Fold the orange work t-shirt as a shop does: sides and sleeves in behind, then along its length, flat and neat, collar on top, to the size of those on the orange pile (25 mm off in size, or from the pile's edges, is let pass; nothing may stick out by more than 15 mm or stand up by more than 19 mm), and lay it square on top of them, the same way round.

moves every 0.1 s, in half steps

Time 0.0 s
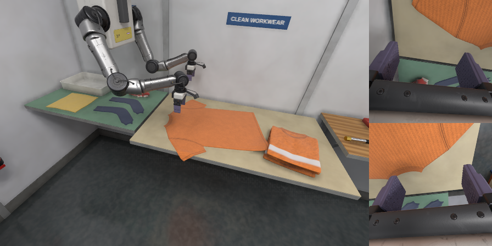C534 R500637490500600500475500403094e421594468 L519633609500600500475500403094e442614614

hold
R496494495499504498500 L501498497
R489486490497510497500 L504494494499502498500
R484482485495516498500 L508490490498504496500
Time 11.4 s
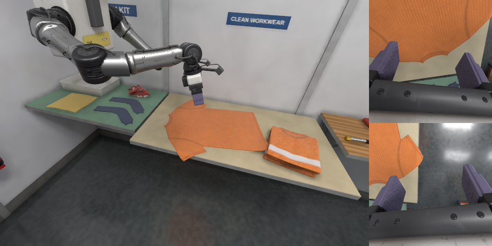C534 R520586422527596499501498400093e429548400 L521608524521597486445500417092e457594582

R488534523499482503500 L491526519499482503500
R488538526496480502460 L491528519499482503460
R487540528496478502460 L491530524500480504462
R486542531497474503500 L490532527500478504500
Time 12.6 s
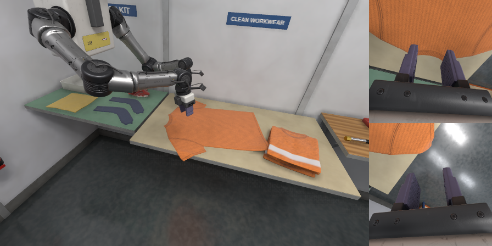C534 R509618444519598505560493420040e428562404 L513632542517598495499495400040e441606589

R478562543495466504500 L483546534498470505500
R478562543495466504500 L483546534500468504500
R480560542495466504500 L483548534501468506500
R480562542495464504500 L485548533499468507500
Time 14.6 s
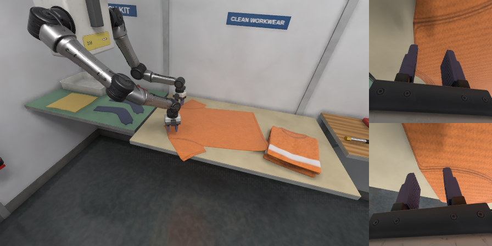C534 R489676484500600501597500523040e431587444 L498677574501600500586499450040e418617589

R491526519498484501500 L493520514499486503500
R493516510 L494512507
hold
L502500499
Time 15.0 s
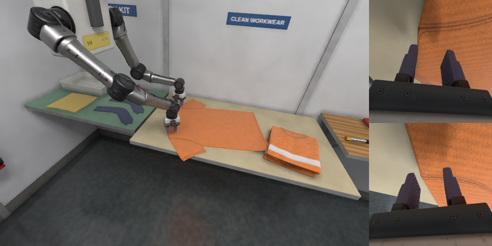C534 R488679486500600500596500528040e431589448 L497679576500600500589500454040e418618589

hold
R501502502
R503510503 L500508500
R505520502 L502518499
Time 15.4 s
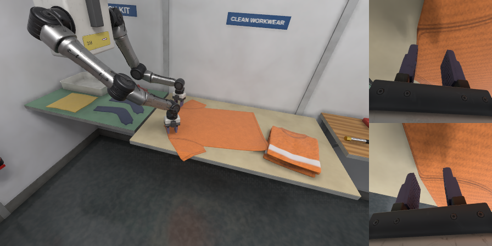C534 R489680486500600500596500528040e431589449 L497680576500600500589500454040e418617589

R505526502 L502526499
R505530502 L502530499
R508528503499500498500 L502528499
R505522502 L503522501
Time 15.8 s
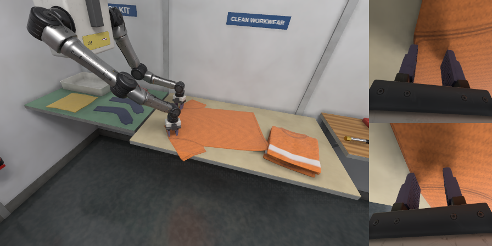C534 R490686487500600500596500528040e430591460 L497686576500600500589500454040e420617587

R503512501 L500512500
hold
hold
hold
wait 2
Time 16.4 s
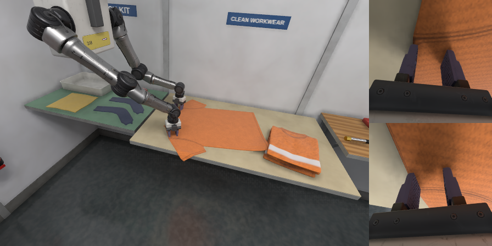C534 R490687487500600500596500528040e430591463 L497687575500600500589500454040e420617587

R500502500 L500502500
hold
R498504501 L500502500
R500504500 L500504500
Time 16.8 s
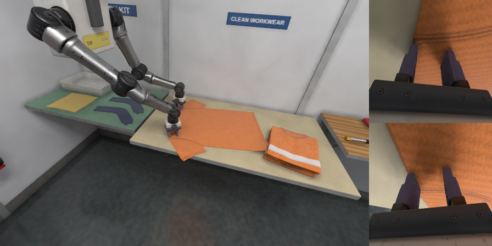C534 R490688487500600500596500528040e430591464 L497688576500600500589500454040e420617587

R500506500
R500506500
R500506500 L500502500
R500506500 L500504500
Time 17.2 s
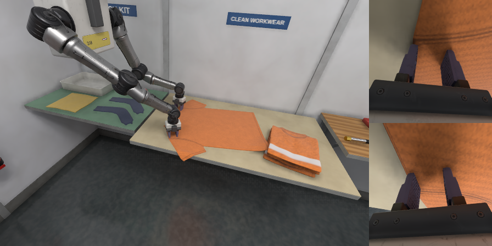C534 R490689487500600500596500528040e429591469 L497688575500600500589500454040e420617587

R498506501
hold
L500500500
hold
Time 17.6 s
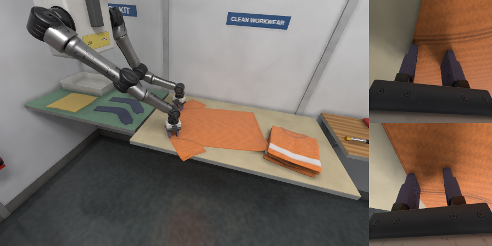C534 R491689487501600500596499528040e429590473 L498689575500600500589500454040e420617586

hold
L498502501
hold
L500504500
hold
L498504501
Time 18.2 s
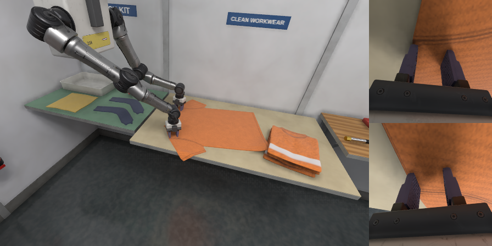C534 R491689487501600500596499528040e429590473 L498689575500600500589500454040e421617586

hold
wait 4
R496504500500500500490 L498506501501500502490
R496504500500500500490 L498506501501500502490
R496502500500500500490 L496504502500500500490
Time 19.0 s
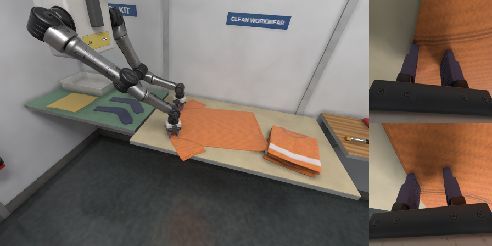C534 R491689487501600500596499528039e429590473 L498689575500600500589500454033e421617586

L496504502500500500490
R493502499501500502490 L496506502501500502490
R495504498501500502490 L496506502501500502490
R496506500500500500490 L494506501501500502490
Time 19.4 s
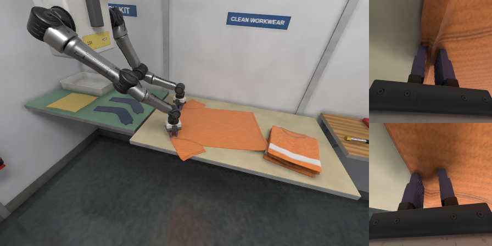C534 R491689487501600500596499528022e429591471 L498689575501600500589499453014e421617586

R496504500498500501490 L492506502501500502491
R494506496498500501490 L494506501501500502495
R493506499500500500492
R493504499501500502495
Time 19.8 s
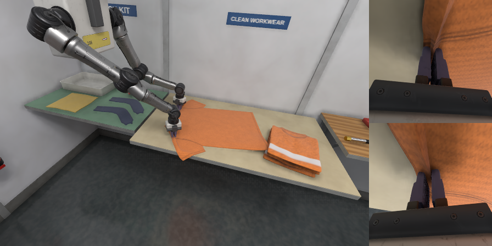C534 R491689487501600500596499529006e429590473 L498689575500600500589500453005e421617586

hold
hold
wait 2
R493504499500500500490
hold
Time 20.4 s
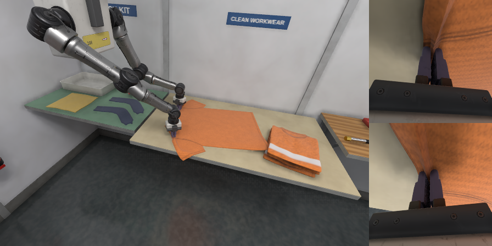C534 R491689487500600500596500529005e429590473 L498689575500600500589500454005e421617586

hold
L494508501
hold
L494506501
hold
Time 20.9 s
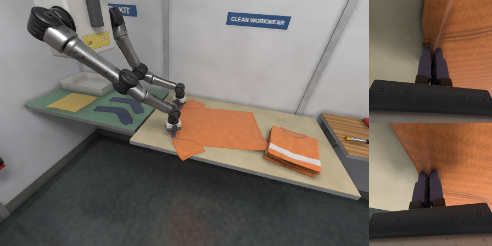C534 R491689487501600500596499528004e429591470 L498689575500600500589500453005e421617586

R495506498
hold
R493504499
hold
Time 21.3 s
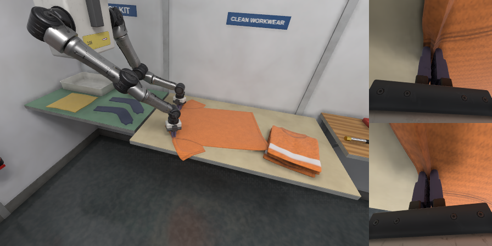C534 R491689487501600500596499529004e429591471 L498689575500600500589500453005e421617586

hold
R495504498
hold
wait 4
R495506498
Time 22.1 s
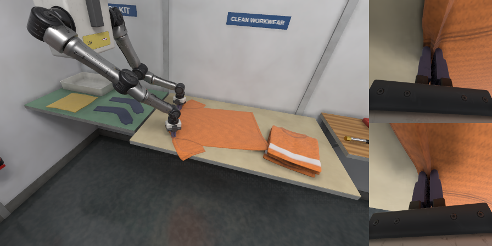C534 R491689487501600500596499529004e429591470 L498689575500600500589500453005e421617586

hold
hold
hold
hold
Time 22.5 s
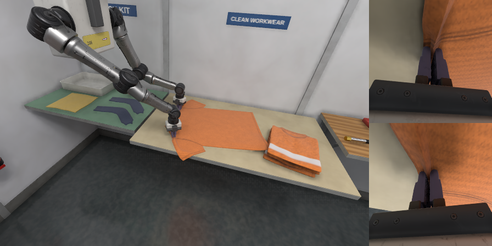C534 R491689487501600500596499529004e429591471 L498689575500600500589500454005e421617586

R493504499
hold
hold
R495504498
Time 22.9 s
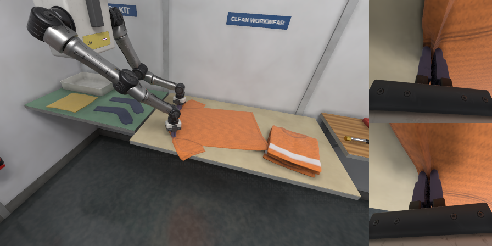C534 R491689487501600500596499529004e429591470 L498689575500600500589500454005e421617586

hold
R495506498
hold
hold
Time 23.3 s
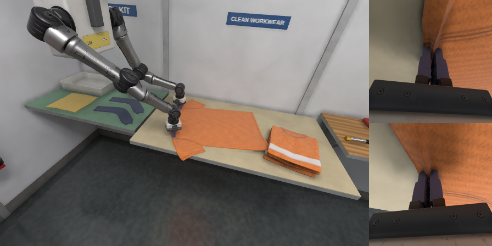C534 R491689487501600500596499529004e429590472 L498689575500600500589500454005e421617586

R493504499
hold
hold
hold
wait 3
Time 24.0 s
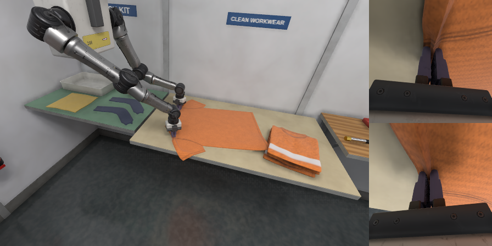C534 R491689487501600500596499529004e429591471 L498689575500600500589500454005e421617586

hold
hold
hold
hold
hold
R494506496
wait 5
R495504498 L495504503
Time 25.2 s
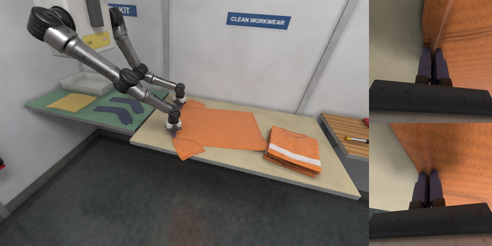C534 R491689487501600500596499529004e429590472 L498689575500600500589500454005e421617586

R495496498 L494496501
R493486499499502503500 L495486503501498502500
R489482501 L495482504501500502500
R487482510501502502500 L494482511
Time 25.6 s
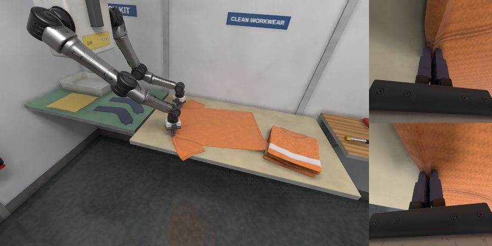C534 R490686487500600499596500528004e430591462 L497686575500600500589500454005e420617587

R482484517501502502500 L489484520500502500500
R477488522500504500500 L486488522500504500500
R473492523500504500500 L488492523500504500500
R474496525500504500500 L487496524500504500500
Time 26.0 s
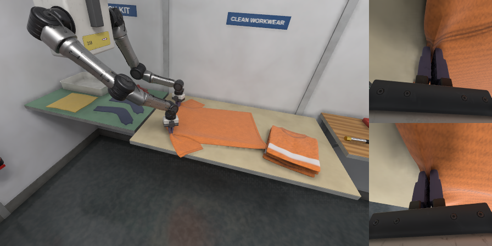C534 R485684492500600500597500525004e429592454 L495683580500600500588500452005e417618591

R472498526501504502500 L485498525500504500500
R471500524501504502500 L485500525500504500500
R475502522500504500500 L486502522501504502500
R478502519 L488500517501504502500
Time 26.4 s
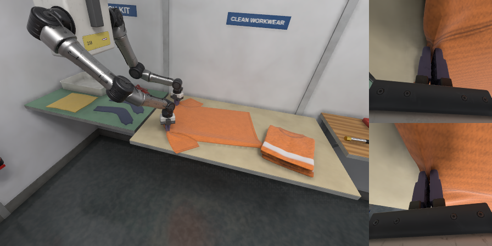C534 R480683497500600500597500522004e428593452 L492683585500600500586500449005e413618594

R485500511 L492500510500502500500
hold
hold
hold
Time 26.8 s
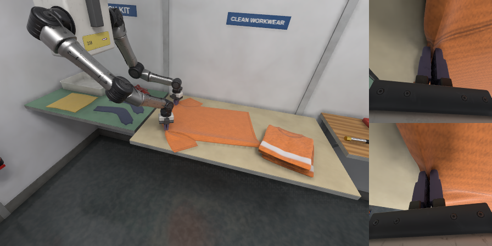C534 R478683498500600500597500522004e427594451 L491683586500600500586500448005e412618595

R498500501500502500500
hold
L499500503
hold
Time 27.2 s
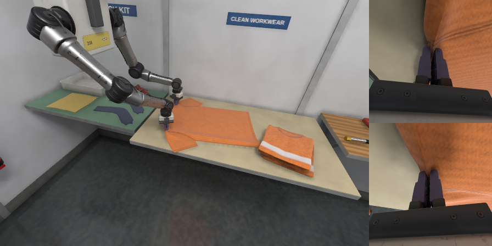C534 R478683498500600500598500521004e427594451 L491683586500600500586500448005e412618596

hold
hold
hold
hold
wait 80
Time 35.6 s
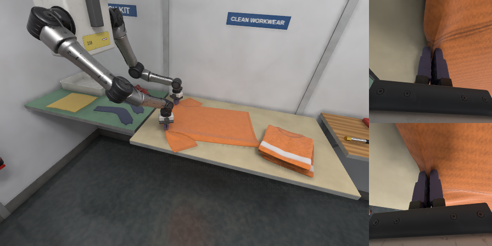C534 R478683498500600500598500521004e427594451 L491683586500600500586500448005e412618596

R501500502502506499500e505496497
R501498502504514498500
R502496499505520497500
R502496499507522497500
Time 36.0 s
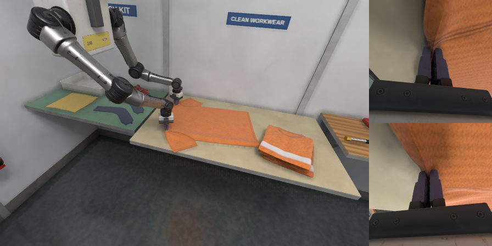C534 R478683498502600503599498510004e427593450 L491683586500600500586500448005e412618596

R501496502507524497500
R501494502507526497500
R503496501507528497500
R503496501509530496500
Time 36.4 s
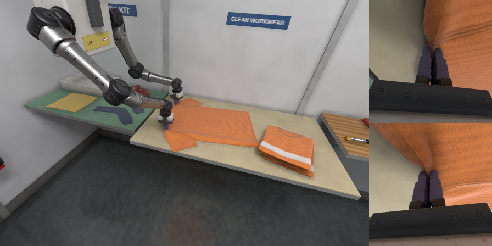C534 R479682499505600508599495490004e426594446 L491683586500600500586500448005e412618596

R503494501509532496500
R504492500509534496500
R504494500510534493500
R503494501510534493500
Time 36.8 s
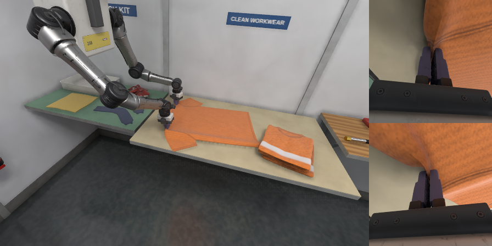C534 R480680499511599512595493468004e423596443 L491683586500600500586500448005e412618596

R502494499511536495500
R504492500511536495500
R504492500511536495500
R504494500509536496500e486508489
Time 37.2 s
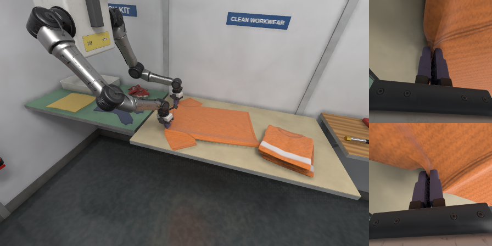C534 R481679499520597516580493441004e419599439 L491683586500600500586500448005e412618596

R504494500508536494500
R504494500508534494500
R502494499509532496500
R503494497509532496500
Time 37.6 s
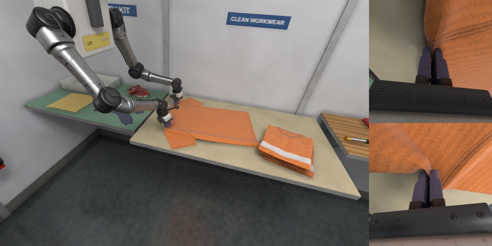C534 R482677499528595517563495422004e416601438 L491683586500600500586500448005e412618596

R504494498509530496500
R502496499508528494500
R502496499506524495500
R502496499505522497500
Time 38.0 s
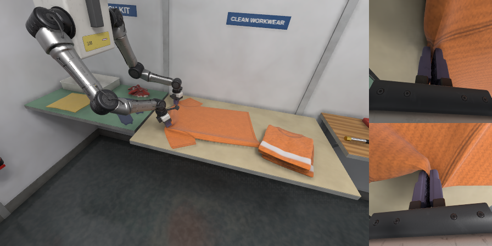C534 R483676499535592516546498411004e412604438 L491683586500600500586500448005e412618596

R502496499505520497500
R502496499505518497500
hold
R499498498500504500500
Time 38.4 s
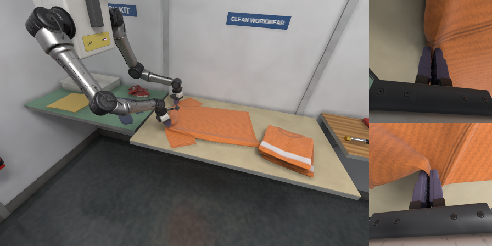C534 R483675498537592515538500407004e410606438 L491683586500600500586500448005e412618596

hold
R500500500500502500500
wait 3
R497500499
Re505494496
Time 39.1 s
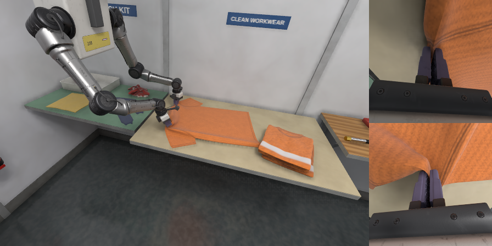C534 R483675499537591515537500407004e410606438 L491683586500600500586500448005e412618596

hold
hold
hold
hold
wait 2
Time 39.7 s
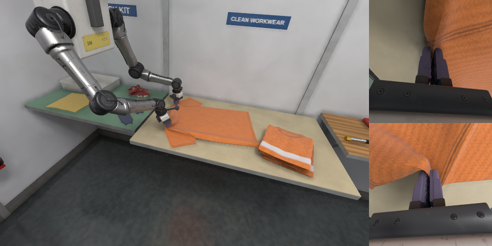C534 R483675498538591515537500407004e411605438 L491683586500600500586500448005e412618596

hold
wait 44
R500502500498494501500
R499502498496486502500
R499502498495482503500
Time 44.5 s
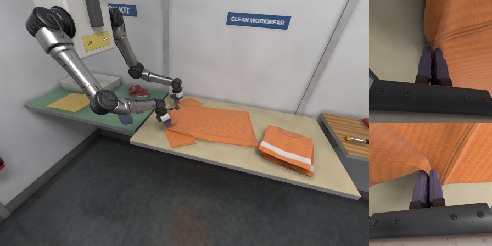C534 R483676498536592516544499410004e412604438 L491683586500600500586500448005e412618596

R497504499494480505500
R498506501494478505500
R500506500493476503500
R498506501491472504500
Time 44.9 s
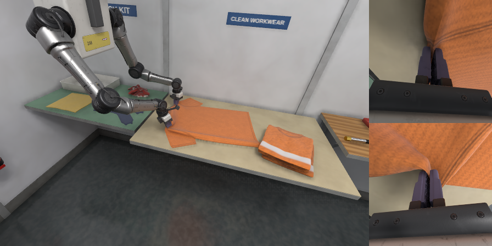C534 R483677498530594517559495419004e415602438 L491683586500600500586500448005e412618596

R497506499492470506500
R497506499492470506500
R497508499489468505500
R497506499489466505500
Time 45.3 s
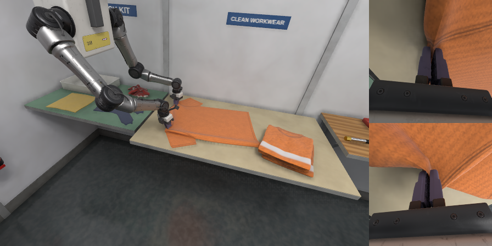C534 R482679498523596516577493436004e419599439 L491683586500600500586500448005e412618596

R498506501490466507500
R497508499490464507500
R499508498490464507500
R497508499490464507500
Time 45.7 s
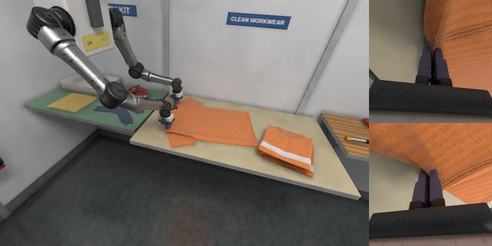C534 R482680498513598514591493460004e422597442 L491683586500600500586500448005e412618596

R500506500491466504500
R499506498491466504500
R497506497489466505500
R497506499489468505500
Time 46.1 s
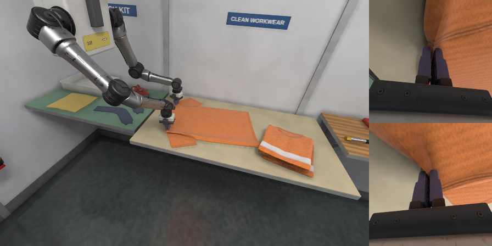C534 R482682498507599509599494485004e425595446 L491683586500600500586500448005e412618596

R500506500492470506500
R500506500492472506500
R499506498493474503500
R499504498493476503500
